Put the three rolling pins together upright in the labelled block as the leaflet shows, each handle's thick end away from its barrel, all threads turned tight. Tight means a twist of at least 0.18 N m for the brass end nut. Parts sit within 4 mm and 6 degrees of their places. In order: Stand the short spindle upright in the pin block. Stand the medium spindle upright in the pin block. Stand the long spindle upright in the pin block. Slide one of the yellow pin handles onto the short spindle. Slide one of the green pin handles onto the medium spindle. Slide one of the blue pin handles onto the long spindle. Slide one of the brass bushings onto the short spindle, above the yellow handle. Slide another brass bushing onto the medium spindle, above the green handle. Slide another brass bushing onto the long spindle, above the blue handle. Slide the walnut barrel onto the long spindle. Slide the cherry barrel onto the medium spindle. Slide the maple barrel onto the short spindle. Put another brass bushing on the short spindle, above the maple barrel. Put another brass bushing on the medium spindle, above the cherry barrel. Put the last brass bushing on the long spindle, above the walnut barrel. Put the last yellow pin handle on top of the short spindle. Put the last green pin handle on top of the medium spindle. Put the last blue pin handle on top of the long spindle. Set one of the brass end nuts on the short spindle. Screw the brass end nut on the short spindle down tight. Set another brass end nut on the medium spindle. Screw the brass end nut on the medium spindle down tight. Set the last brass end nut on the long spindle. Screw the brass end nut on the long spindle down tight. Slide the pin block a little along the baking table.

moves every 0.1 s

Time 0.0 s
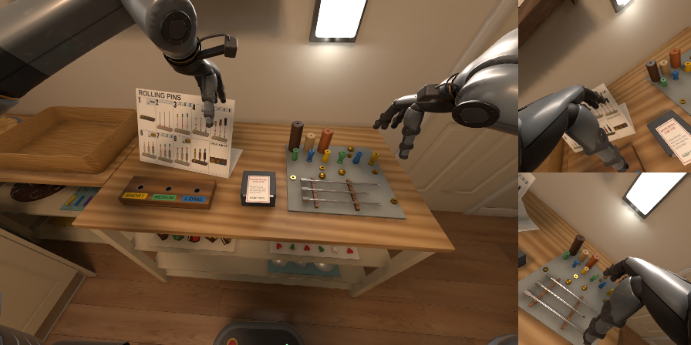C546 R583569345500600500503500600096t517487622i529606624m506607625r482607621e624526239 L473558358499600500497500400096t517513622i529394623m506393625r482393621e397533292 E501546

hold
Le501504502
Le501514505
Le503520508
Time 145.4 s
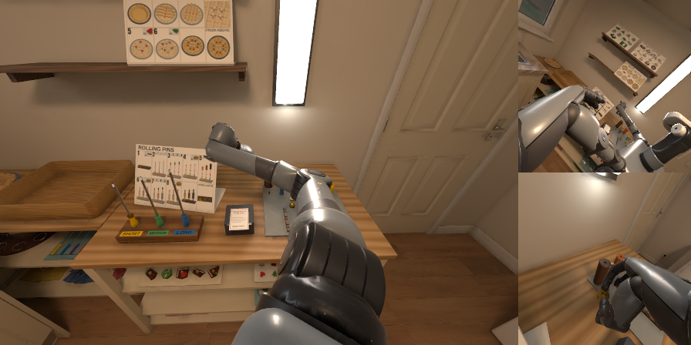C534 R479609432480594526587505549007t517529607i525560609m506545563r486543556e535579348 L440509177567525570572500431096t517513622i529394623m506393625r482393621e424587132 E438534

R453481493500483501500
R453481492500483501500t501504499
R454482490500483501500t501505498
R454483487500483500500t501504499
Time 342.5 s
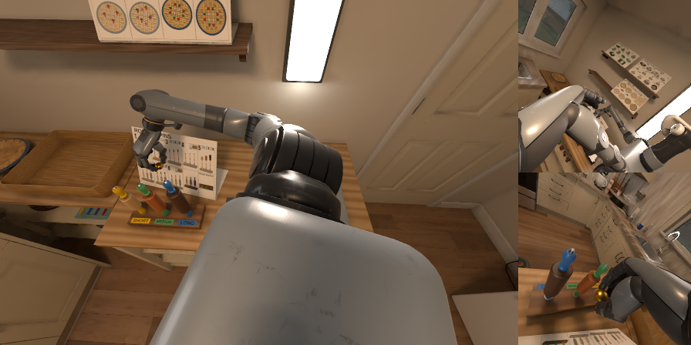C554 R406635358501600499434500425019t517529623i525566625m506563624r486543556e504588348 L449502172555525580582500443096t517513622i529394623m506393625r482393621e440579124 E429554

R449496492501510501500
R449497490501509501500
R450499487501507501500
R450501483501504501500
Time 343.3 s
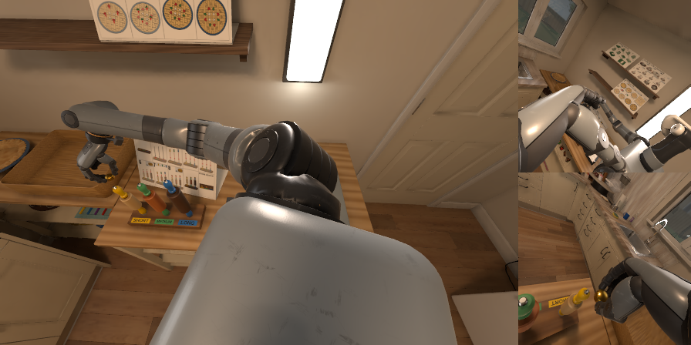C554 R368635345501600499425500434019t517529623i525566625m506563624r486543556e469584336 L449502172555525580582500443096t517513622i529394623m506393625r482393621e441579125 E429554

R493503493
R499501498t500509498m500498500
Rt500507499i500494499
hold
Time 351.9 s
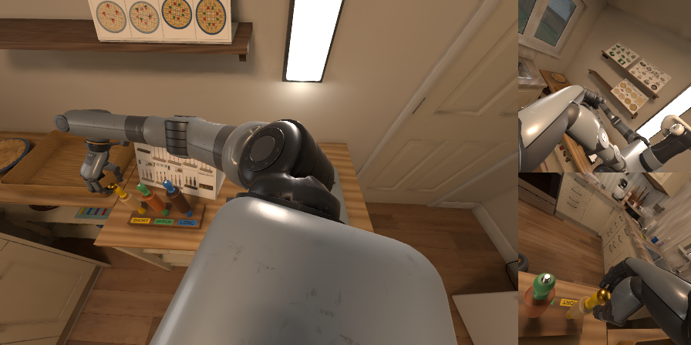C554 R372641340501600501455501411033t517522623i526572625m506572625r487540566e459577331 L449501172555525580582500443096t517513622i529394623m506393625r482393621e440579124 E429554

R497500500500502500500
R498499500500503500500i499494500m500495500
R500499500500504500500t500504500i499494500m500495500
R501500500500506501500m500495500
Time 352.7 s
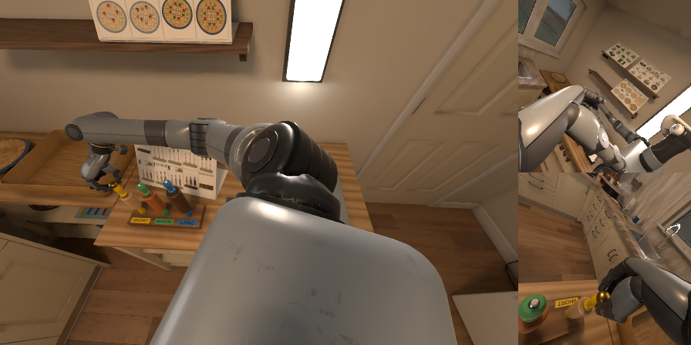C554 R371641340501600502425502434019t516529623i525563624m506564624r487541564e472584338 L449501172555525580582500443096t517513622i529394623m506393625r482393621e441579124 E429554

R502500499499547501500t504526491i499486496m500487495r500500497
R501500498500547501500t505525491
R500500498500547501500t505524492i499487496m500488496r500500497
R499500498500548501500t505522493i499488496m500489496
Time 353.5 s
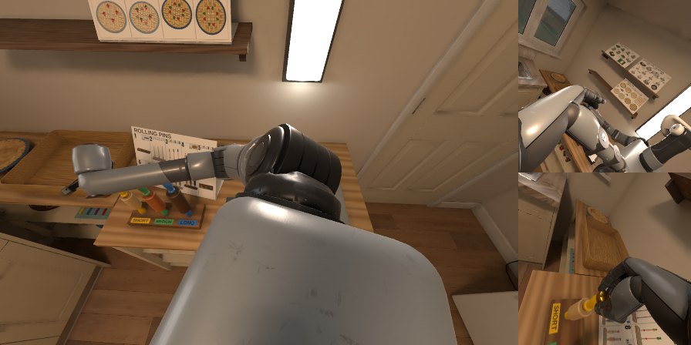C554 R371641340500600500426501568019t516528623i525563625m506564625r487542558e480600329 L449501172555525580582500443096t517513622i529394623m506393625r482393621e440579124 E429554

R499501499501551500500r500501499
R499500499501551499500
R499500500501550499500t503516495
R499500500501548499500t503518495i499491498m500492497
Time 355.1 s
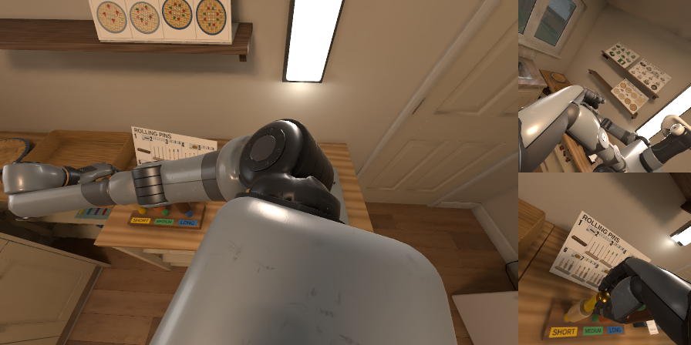C554 R371642340500600501546499589019t517528623i525563625m506564625r486543557e449585304 L449501172555525580582500443096t517513622i529394623m506393625r482393621e440579124 E429554

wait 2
Rt501507499i500496499m500497499
R500500500500499500500t500499500i500499500m500499500
R500500500500498500500i500501500m500501500
R500500501500497500500t500499500i500502500m500502500
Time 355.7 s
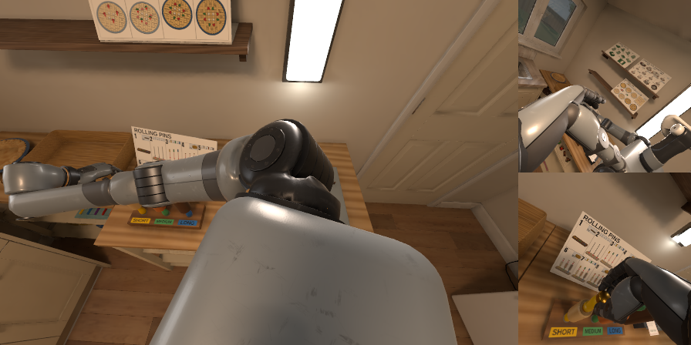C554 R371642340501600501545499589022t517526624i525564625m506565625r486543557e449585304 L449501172555525580582500443096t517513622i529394623m506393625r482393621e440579125 E429554

R500500501500496500500t500499500i500503500m500503500
R500500500500493500500t500498500i500503500m500503500
R500501499500476500500t500495500i501506500m500505500r500499504e524526516
R501500500500458500500r500498506
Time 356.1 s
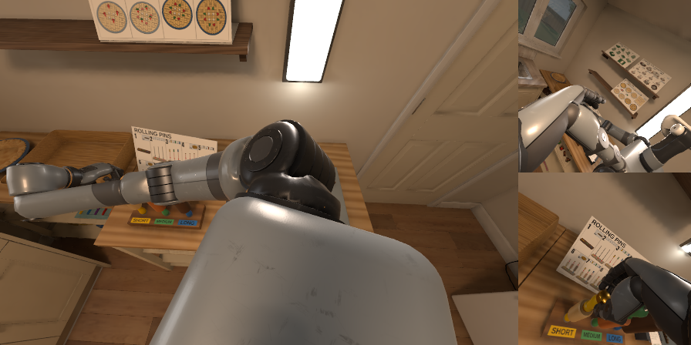C554 R371642339501600501527499596028t517524624i525568625m506569625r487542557e455591308 L449501172555524580582500443096t517513622i529394623m506393625r482393621e441579125 E429554

R503499502500451500500t500498500r500498507
R502499501499449500500r500499505
R501500500499449500500r500500504
R500500499500449500500e538502535
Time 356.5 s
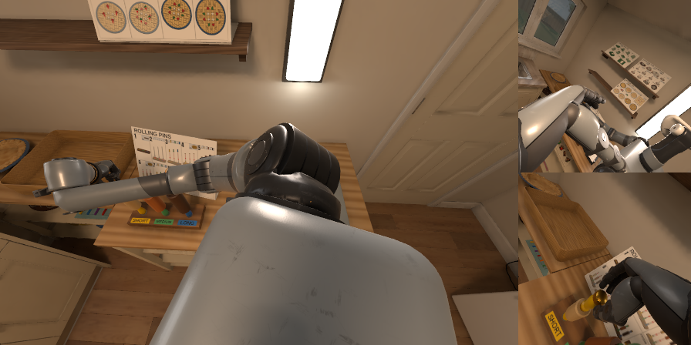C554 R371642340501600501453500588033t517522623i526572625m506572625r487540565e473601323 L449501172555525580582500443096t517513622i529394623m506393625r482393621e440579124 E429554

R500500499500449500500
R500500500499449500500
R500500501498449500500
R500499501498450500500
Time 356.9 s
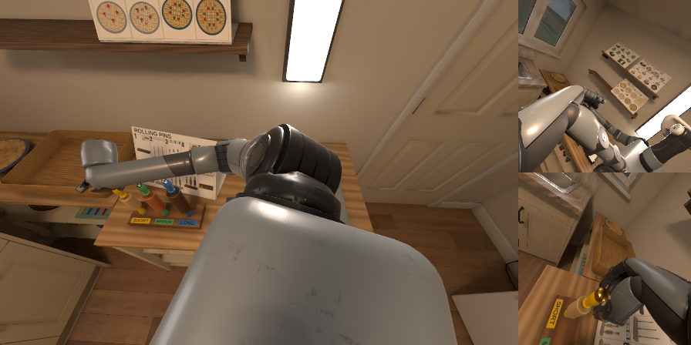C554 R371642340502600502405501530033t517522623i526572625m506572625r487541566e484597336 L449501172555525580582500443096t517513622i529394623m506393625r482393621e440579124 E429554

R500498501499451501500
R499499502499453500500
R498499502499454500500
R498499501499454500500
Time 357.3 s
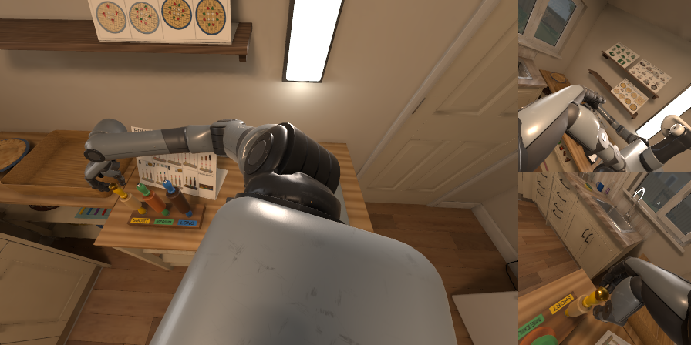C554 R371642340501600502409502459034t517522623i526572625m506572625r487541566e480587341 L449501172555525580582500443096t517513622i529394623m506393625r482393621e440579124 E429554

R498498499498458500500
R498497499498464500500
R499498500499468500500
R500499500500474499500
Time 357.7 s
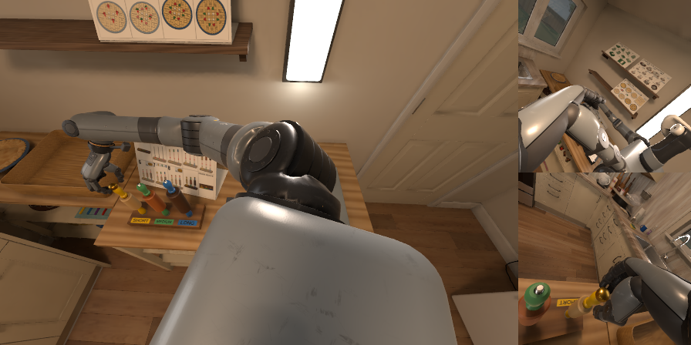C554 R371642340500600501445501416034t517522623i526572625m506572625r487541566e464579334 L449501172555525580582500443096t517513622i529394623m506393625r482393621e440579124 E429554

R500499499500486499500
R500499499
R501499500500500500500
hold
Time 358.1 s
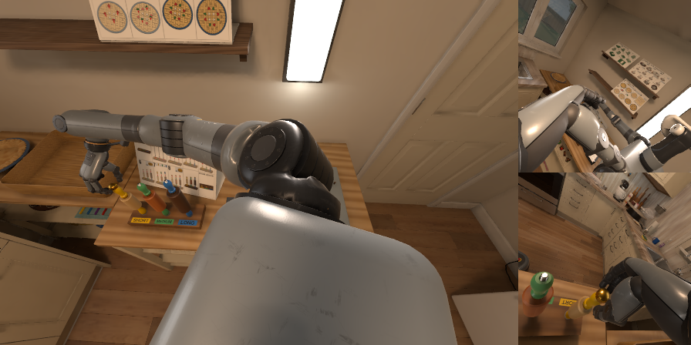C554 R371642340500600501456501410034t517522623i526572625m506572625r487541566e458575331 L449501172555525580582500443096t517513622i529394623m506393625r482393621e441579125 E429554

hold
hold
R499500499500501500500t500502500i500497500m500498500
R499500499500502500500t500505500i499494500m500494500
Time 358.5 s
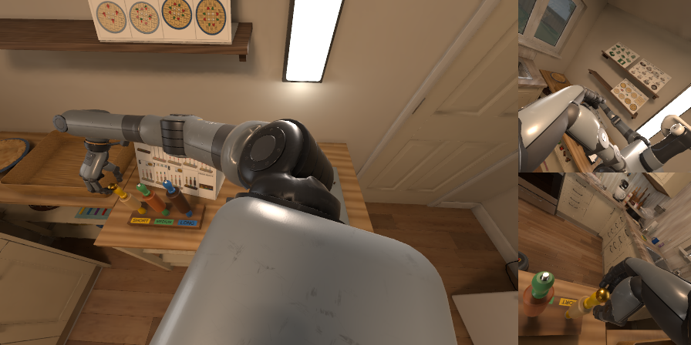C554 R371642340500600501456501410033t517522624i526571625m506571625r487541566e458576331 L449501172555525580582500443096t517513622i529394623m506393625r482393621e440579124 E429554

R500500500500503500500i499494500
R500500500500504500500t500504500i499493500m500494500
R500500500500506500500t500504500m500495500
R500500500500509500500t500501500i500498500m500499500
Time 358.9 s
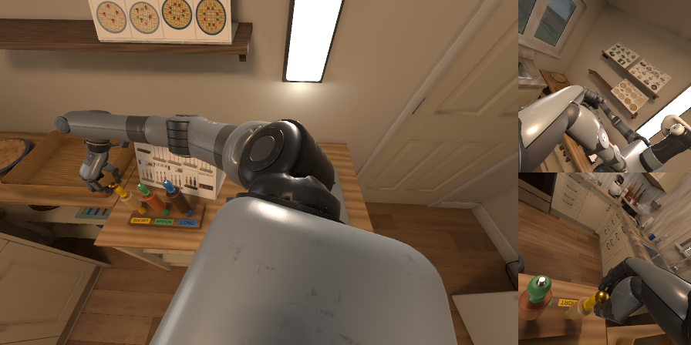C554 R371642340501600501450501413022t516526624i525565625m506564625r487541566e461577332 L449501172555525580582500443096t517513622i529394623m506393625r482393621e440579124 E429554

R500501501500522500500t501512497i500494498m500495498r500500499
R501501500500535500500t503522493i499489496m500491495r500500497
R502500500500542500500t503524492i499488496m500489495
R502500499500546501500t504525492i499486496m500488495r500500497e538523510
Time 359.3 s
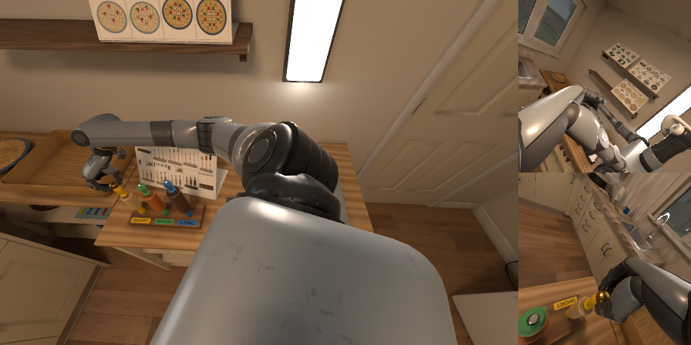C554 R371642340502600501416502445018t516528623i525563625m506563624r487541564e476585340 L449501172555525580582500443096t517513622i529394623m506393625r482393621e440579124 E429554

R501500499500548501500t503523493i499487496r500500497
R500500499500548501500t503522493m500489496e520524492
R499500499501548501500t503520494i499489497m500490497r500500497
R499500499501550501500t503518495i499490497m500491497
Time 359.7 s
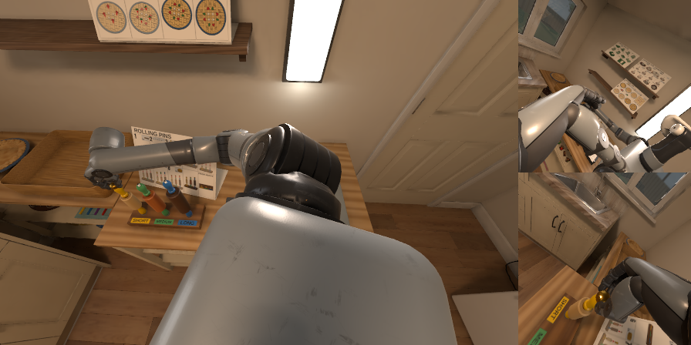C554 R371642340501600500401501514018t516528623i525563625m506563625r487541561e485595338 L449501172555525580582500443096t517513622i529394623m506393625r482393621e440579124 E429554

R499500499501551501500t503516495i499491497m500492497r500501497
R499500499501551500500t503514496m500493497
R499500500501551500500t502513496i499492497r500501498
R499500500501551500500t502513497i499492498r500501499e465500468
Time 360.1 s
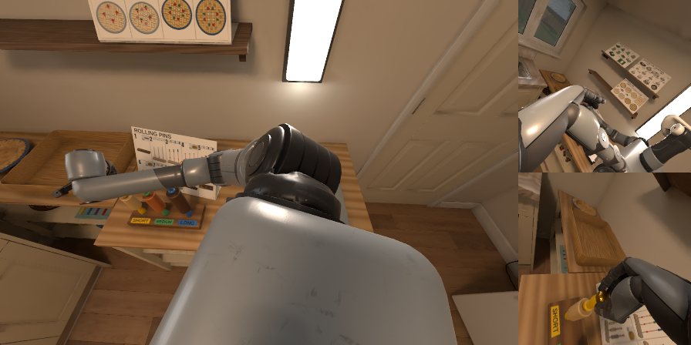C554 R371642340500600500438500579019t516528623i525563625m506563625r487542558e477602325 L449501172555525580582500443096t517513622i529394623m506393625r482393621e440579124 E429554

R499500499501551499500t502515496r500501499
R499500500501551499500t503517495i499491497m500492497
R500500499501549499500e456476466
R500501498501544499500e458468472
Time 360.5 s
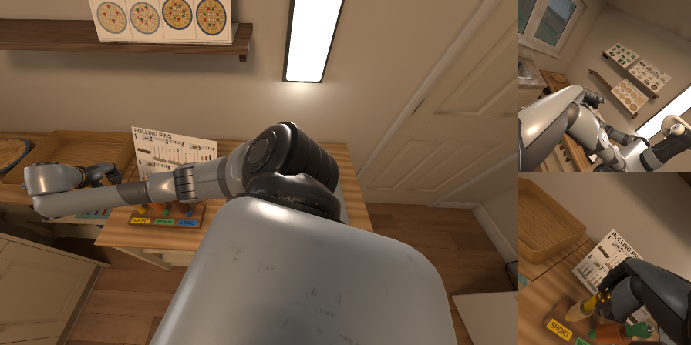C554 R371642340500600500510500600019t517528623i525563625m506563625r486543557e459596311 L449502172555525580582500443096t517513622i529394623m506393625r482393621e440579125 E429554

R500501499501539499500e460460476
R501500501501525499500t502518495i499490497
R501499502500510499500t502519495
Rt502517496i499491498
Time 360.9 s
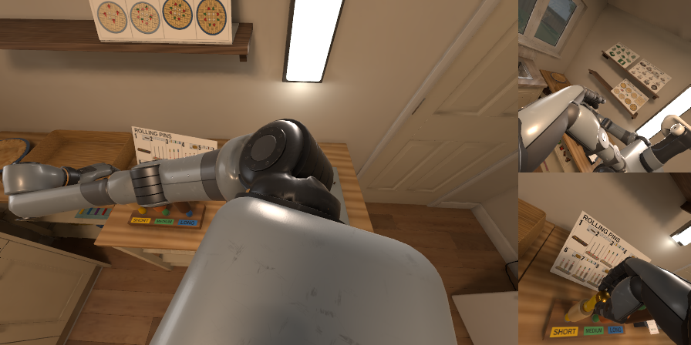C554 R371642340501600501547499588019t516528623i525563625m506563625r486543557e448584304 L449502172555524580582500443096t517513622i529394623m506393625r482393621e441579125 E429554

Rt502513497i499493498m500494498
R501500500t502512497
Rt502511497m500495498
Rt501506499i500496499m500497499
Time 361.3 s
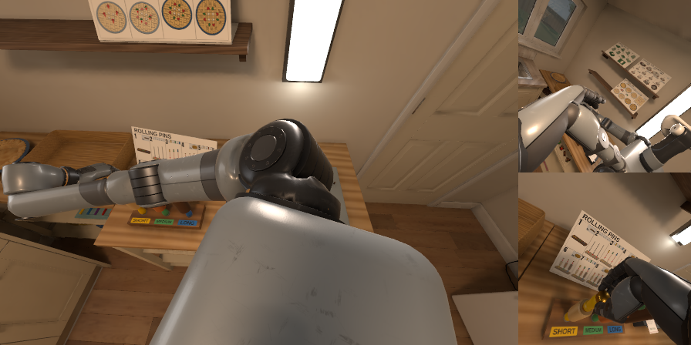C554 R371642339501600501547499588019t516527623i525563625m506563625r486543557e448584304 L449501172555525580582500443096t517513622i529394623m506393625r482393621e440579124 E429554

R500500500500499500500t500501500i500499500m500499500
R500500501500498500500t500499500i500501500m500501500
R501500501500497500500t500499500i500502500m500502500
R501500500500497500500t500499500i500502500m500503500
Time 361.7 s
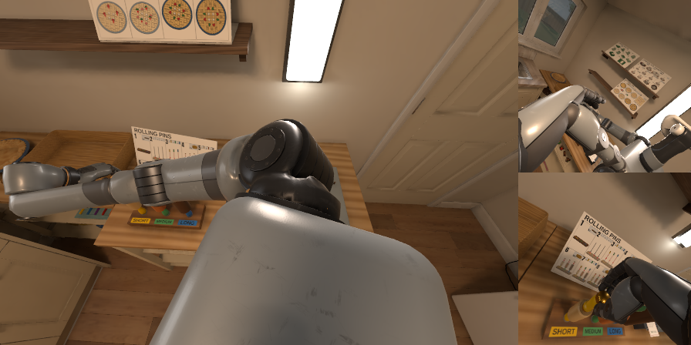C554 R371642339501600501544499590023t516525624i525565625m506565625r486543557e449585305 L449501172555525580582500443096t517513622i529394623m506393625r482393621e440579124 E429554

R500500500500496500500t500498500i500503500m500503500
R499500500500487500500t500494500i501507500m500507500r500499503
R500500500500468500500t500495500r500499505e531531524
R502500501500454500500t501498500i500504500m500503500r500499505
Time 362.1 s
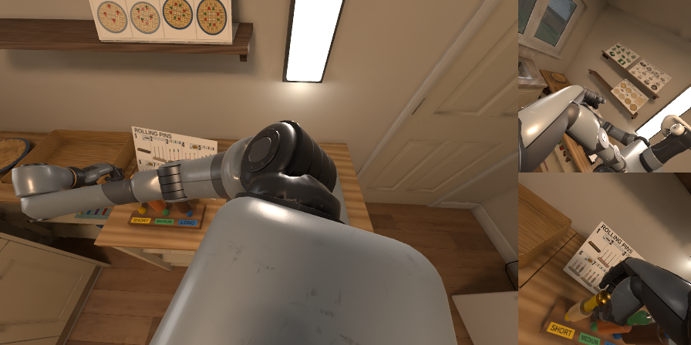C554 R371642340501600501511499599035t516520624i526572625m506572625r487541560e456592311 L449502172555524580582500443096t517513622i529394623m506393625r482393621e441579125 E429554

R503499501500449501500t501501500r500499506
R502500501500449500500r500499505
R501501500499449500500t500501500e540505536
R500500499499449500500r500500502
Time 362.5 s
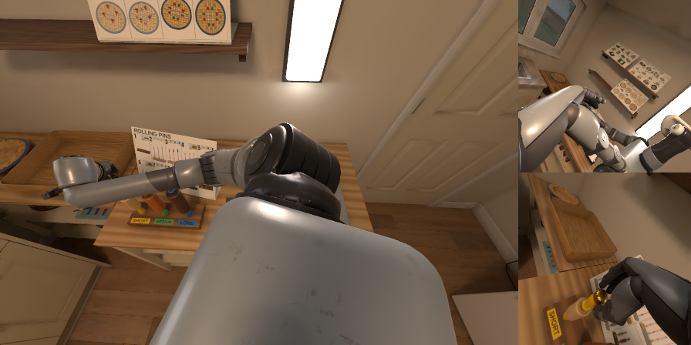C554 R371642340501600501439500579033t517522624i526572625m506571625r487540566e474600326 L449501172555525580582500443096t517513622i529394623m506393625r482393621e440579124 E429554

R499500499499448500500
R500499500499448500500
R500499501499449501500
R500499502499450501500
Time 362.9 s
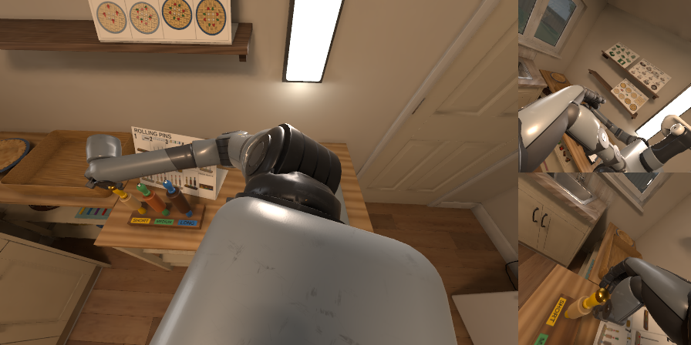C554 R371643339501600502401501513033t517522624i526572625m506571625r487541567e484595338 L449502172555525580582500443096t517513622i529394623m506393625r482393621e440579124 E429554

R499499502499452500500
R498499501499454500500
R498499501499454500500
R498498501499455499500
